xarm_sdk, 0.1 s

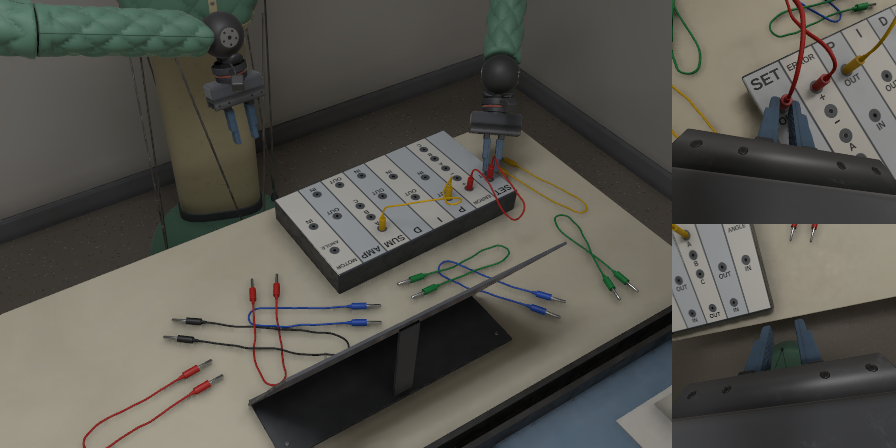R 565 74 1033, 30 10 -95, 33 -94 0, 29. L 608 616 888, 61 -22 -76, -35 -94 -1, 13. Camera 1775 8 1938, -70 15 -70, 21 98 0
right.set_servo_cartesian([564.6, 73.9, 1033.1, 179.8, -18.3, 19.5])
right.set_gripper_position(222)
left.set_servo_cartesian([607.6, 616.2, 888.2, -179.4, -40.8, -20.6])
left.set_gripper_position(99)

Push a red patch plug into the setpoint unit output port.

right.set_servo_cartesian([565.3, 74.4, 1032.9, 179.8, -18.3, 19.5])
left.set_servo_cartesian([607.7, 616.7, 876.5, -179.5, -39.9, -20.6])
left.set_gripper_position(0)
